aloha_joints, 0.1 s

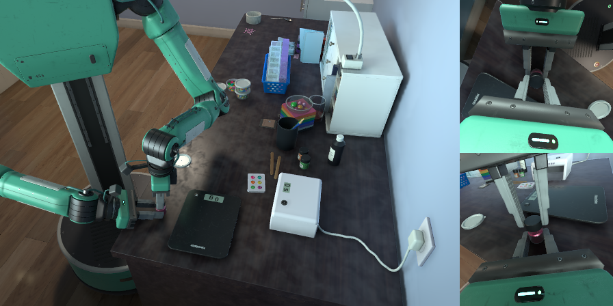R joints 15 14 -53 89 -104 39 -64, 445 139 15, 9 92 -39, 100 -10 0, 30. L joints 14 26 -34 114 37 -104 123, 446 150 57, 0 -14 -99, -98 20 -3, 30. Torso joints 699. Camera 1143 90 857, -68 28 -68, 38 93 0
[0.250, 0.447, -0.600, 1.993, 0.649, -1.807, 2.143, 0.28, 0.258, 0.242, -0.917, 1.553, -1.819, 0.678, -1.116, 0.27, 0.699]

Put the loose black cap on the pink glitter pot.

[0.275, 0.431, -0.648, 1.990, 0.587, -1.850, 2.171, 0.00, 0.259, 0.241, -0.917, 1.553, -1.820, 0.678, -1.115, 0.19, 0.699]
